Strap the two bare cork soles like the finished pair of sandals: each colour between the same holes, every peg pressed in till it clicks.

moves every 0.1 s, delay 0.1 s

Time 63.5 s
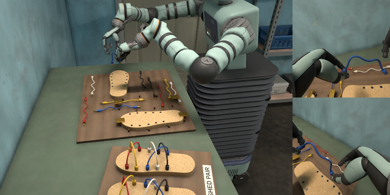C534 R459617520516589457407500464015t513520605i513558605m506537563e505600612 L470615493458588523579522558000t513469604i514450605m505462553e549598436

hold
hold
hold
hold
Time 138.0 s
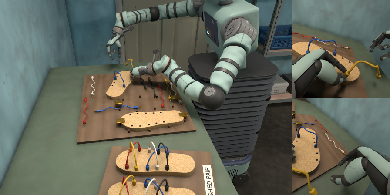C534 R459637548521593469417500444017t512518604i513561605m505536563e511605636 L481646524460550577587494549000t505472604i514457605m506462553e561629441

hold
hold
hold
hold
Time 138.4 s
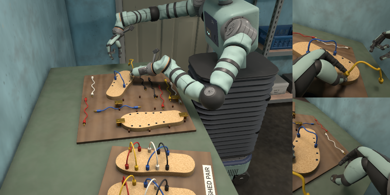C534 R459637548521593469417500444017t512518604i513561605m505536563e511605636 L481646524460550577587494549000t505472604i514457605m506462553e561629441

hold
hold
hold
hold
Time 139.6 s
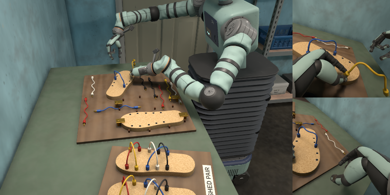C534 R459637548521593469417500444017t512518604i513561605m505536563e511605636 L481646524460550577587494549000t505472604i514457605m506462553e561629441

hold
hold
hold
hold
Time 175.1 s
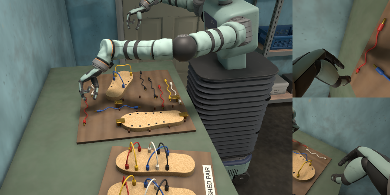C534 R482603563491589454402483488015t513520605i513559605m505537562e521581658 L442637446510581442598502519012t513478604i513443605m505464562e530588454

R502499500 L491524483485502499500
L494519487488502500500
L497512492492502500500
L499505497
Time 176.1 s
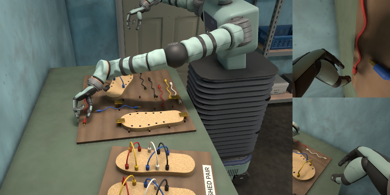C534 R482603563491589454402484488015t513520605i513559605m505537562e521581658 L437648437509566425599503515012t513478604i513443605m505464562e527596461

L503506501501500501500
L503510500
L502512500502500501500
L502510501
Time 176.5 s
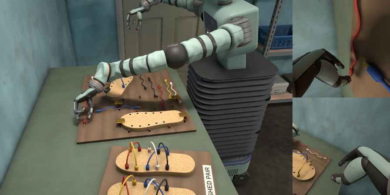C534 R482603563491589454402484488015t513520605i513559605m505537562e521581658 L438652437509567426599504515012t513478604i513443605m505464562e527598462

L502507501e497503508
Le497501507
hold
Lt502497500i500502500
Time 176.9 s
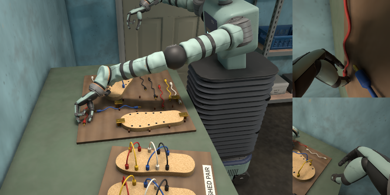C534 R482603563491589454402484488015t513520605i513559605m505537562e521581658 L438654438509568427599504515012t511478604i513443605m505464562e526598463

Lt503493499i501507499m500500498
Lt503488497i501511497m500500497
Lt503488497i501511497
Li501509498m500500497
L502500500t502494499m500500497
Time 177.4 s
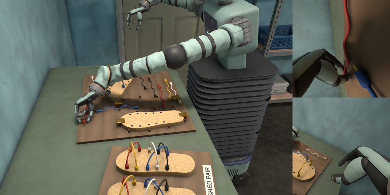C534 R482603563491589454402484488015t513520605i513559605m505537562e520581658 L438654438508568427599504515001t512470602i513449604m505464559e526599463

Li501507498
Lt502494499i502508498m500500497
L502499499t502493498
L502497500m500500498
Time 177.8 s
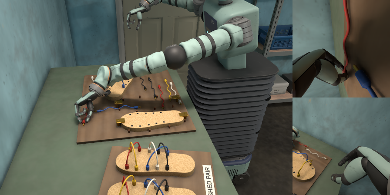C534 R482603563491589454402484488015t513520605i513559605m505537562e520581658 L438654438508568427599504515000t512469603i513449604m505463556e526598463

L502491501501500500500i501509497m500500498
L502484503502500500500t501493498m500499498
L501474508504499499500t500496499i500505498
L500466513507499499500t500499500i500502500
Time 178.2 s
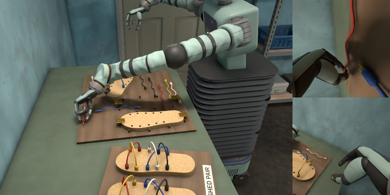C534 R482603562491589455402484488015t513520605i513559605m505537562e521581658 L437650439509569428599504516000t512469603i514450604m505463553e527595461

L499461519510499499500m500500501
L498459524512498499500
L498459528514497500500t500497499i500504499m500500502
L501461531516496499500
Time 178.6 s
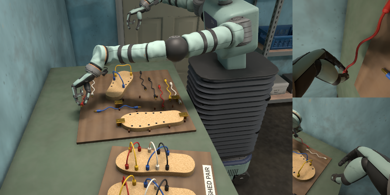C534 R482603562491589454402484488015t513520605i513559605m505537562e521581658 L436633448511580441598500518001t512470604i513450605m505463554e526586462

L507465532517496499500t501497499e498481506
L513470533516496500500t501497500i500502500e502482499
L520475533516496500500t500503502i499498502m500501507e506485492
L526479534517496500500t500501502i500500502
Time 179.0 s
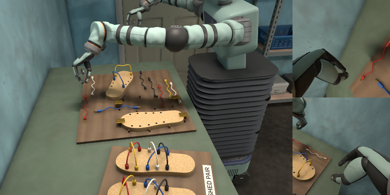C534 R482603563491589454402484488015t513520605i513559605m505537562e521581658 L440620464514592463597494523000t513467603i514453604m505463555e528577460

L530481534517495500500t500499501i500503501m500500506
L532483534516495500500t500496500i501506499
R500498499 L527487528513496500500t500495500
L514493514t500499500i500504499
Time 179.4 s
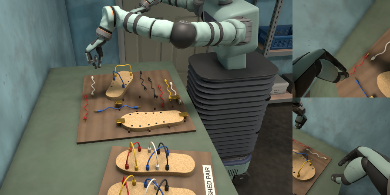C534 R482603562491589454402484488015t513520605i513559605m505537562e520581658 L452612480515598487596489527000t513467604i514456606m505463562e533572453

R500499499 L504498503502499499500t501496498i501506498m500500499
Lt501496498i501506498m500500497
hold
R502498500 Lm500500497
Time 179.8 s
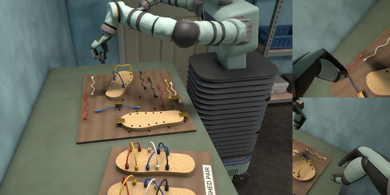C534 R481603562491589454402484488015t513520605i513559605m505537562e520581658 L454612482516598491595487528000t513466604i514458605m505463561e533572452

R502498499 L501499499499500500500t500496499
R502498495 L499504494497501500500t500501500i500498500m500501500
R502499489 L496511488493502500500t500508500i499490500m500500503
R503499481 L492519480489503500500t500511500i499486500m500500504
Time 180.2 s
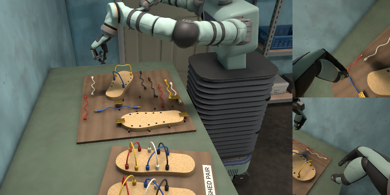C534 R482603561491589454402484488015t513520605i513559605m505537562e518582656 L453613480516598487595488528000t513467604i514456605m506464559e533573453

R503498477 L489526473485504500500
R503498479 L487530469483504500500
R504498484 L487531469482504500500
R503498492 L487530469482504500500
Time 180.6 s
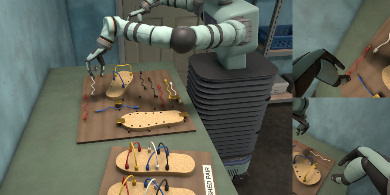C534 R483603551491589455402484488015t513520605i513559605m505537562e513582647 L447625467515592464597493524011t513477604i513444605m506463563e530581455

R502498498 L487530469482504501500
L487531469481504501500
R501499500 L488530470482504501500
L490526474485503502500
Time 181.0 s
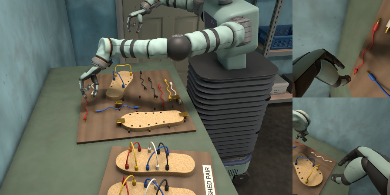C534 R483603550491589455402484488015t513520605i513559605m505537562e513582646 L441639452513579440598499520011t513477604i513443605m506463563e527590459

L492520479488502502500
L496512488492502501500
L499504495496501501500
L501500498
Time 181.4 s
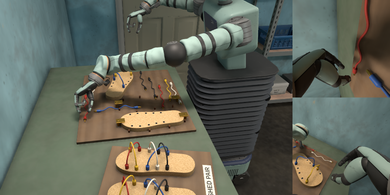C534 R483603550491589455402484488015t513520605i513559605m505537562e513582646 L437647444510569428599503516011t513477604i513443605m506463563e526595463

L502499500
hold
hold
L502502500
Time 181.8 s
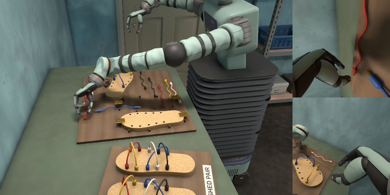C534 R483603550491589454402484488015t513520605i513559605m505537562e513582647 L437648444510568428599504516011t513477604i513443605m506463563e526596463

L502506500
L502510500
L502513500499500500500t500498500i500502500
L502510501t500497500
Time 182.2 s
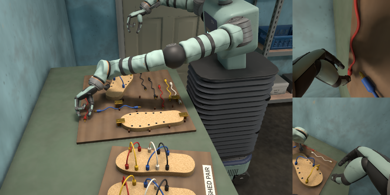C534 R483603550491589454402484488015t513520605i513559605m505537562e513582647 L437653443510568427599504517011t513477604i513443605m506463563e526599465

L502506501t501493499i501506499m500500498
L502502500t500499500i499500500m499500500
Lt502495499i500504499m500500499
Lt502491498i501508498m500500498
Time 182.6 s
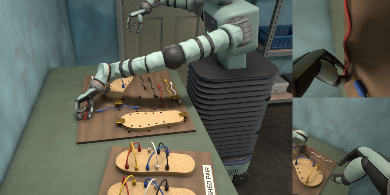C534 R483603550491589454402483488015t513520605i513559605m505537562e513582647 L437654444510568427599504517007t511475604i513446605m505463562e525600466

Lt503488497i502511497m500500497
hold
Li502510497m500500497
hold
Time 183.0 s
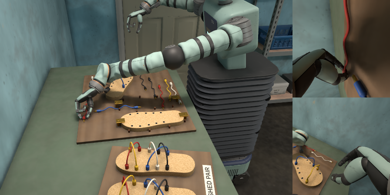C534 R483603550491589454402484488015t513520605i513559605m505537562e513582646 L437654443509568427599504517000t512469603i513449605m505463557e525600466

Lm500500497
Lt501494498i501510497
L503499500m500500498
L503497500t501493498m500500498
L502491500i502510497m500500498
L502484500t501494499i501508498m500499498e499490499
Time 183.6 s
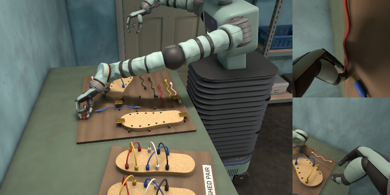C534 R483603550491589454402484488015t513520605i513559605m505537562e513582647 L437654443510568427599504516000t512469603i513450604m505463555e526599465

L503477501t501497499i501503499
L502470502501500500500t501498499i500502499
L501462502502500500500m500500501
L502455503503500500500t500497499
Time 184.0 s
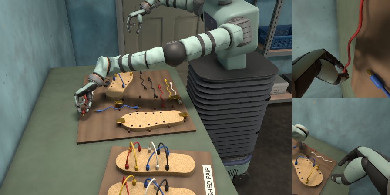C534 R483603550491589454402484488015t513520605i513559605m505537562e513582647 L437643444509568428599504516001t512470603i513450604m505462553e526591462

L502451505506499499500m500501502
L503451507509498499500t500496499i500504499
L506455511512498499500i500503500e501476500
L510461517515497499500i500504499
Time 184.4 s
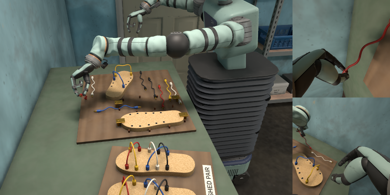C534 R483603550491589454402484488015t513520605i513559605m505537562e513582647 L438623447511576436598501518000t512469603i513451604m505463555e528580459

L516469523517496500500t501498500i500502500
L521478529517496500500t501498500i501503499m500499500
L524483535518496500500t500501502i500500502m500500507
L527487538518496500500t500501502
